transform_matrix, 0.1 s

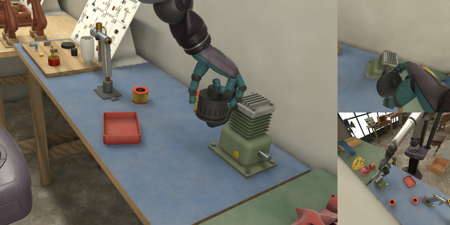R 556 -94 169, 0 1 -100, 84 -55 -1, 76, tips 15 1 124, 23 92 125, 6 92 125, -10 40 66, -21 39 59. Camera 11 -554 507, 59 65 -48, 77 -63 8
matrix: 0.550 0.835 -0.004 0.556 0.835 -0.550 0.013 -0.094 0.009 -0.011 -1.000 0.169; gripper: 0.076; thumb: 0.015 0.001 0.124; index: 0.023 0.092 0.125; middle: 0.006 0.092 0.125; ring: -0.010 0.040 0.066; little: -0.021 0.039 0.059

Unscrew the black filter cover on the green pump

matrix: 0.878 0.478 -0.004 0.557 0.478 -0.878 0.002 -0.095 -0.002 -0.003 -1.000 0.171; index: 0.023 0.091 0.125
